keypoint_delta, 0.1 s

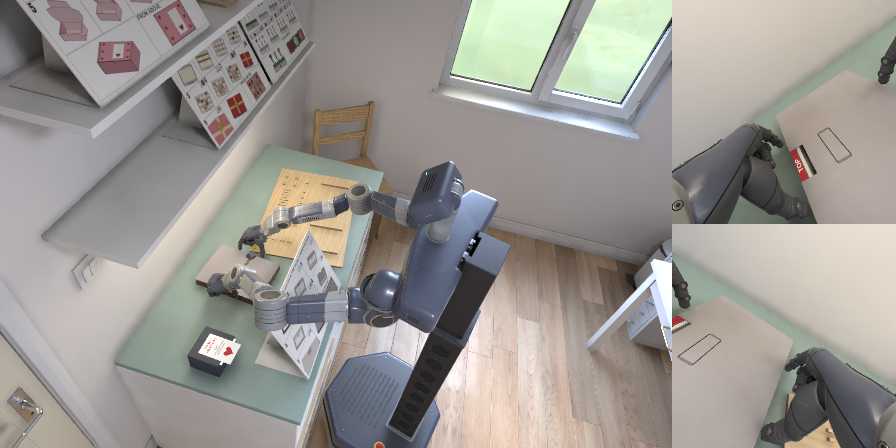R -214 1380 1195, -5 99 -11, -94 -1 34, 57, tips 15 -2 124, 16 97 126, 6 43 74, -10 40 66, -21 39 60. L -289 1380 989, 3 99 12, 94 1 -34, 58, tips 16 3 125, 15 -96 126, 6 -43 75, -10 -40 66, -22 -40 59. Base. Camera 1422, 7 70 71, 100 -9 0

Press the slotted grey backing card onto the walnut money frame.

R499500497496501502504501499t500500500i499499500m500500500r500500500l501500500 L501500503497501501505501498t500500500i500500500m500500499r500500500l500500499 B500500500
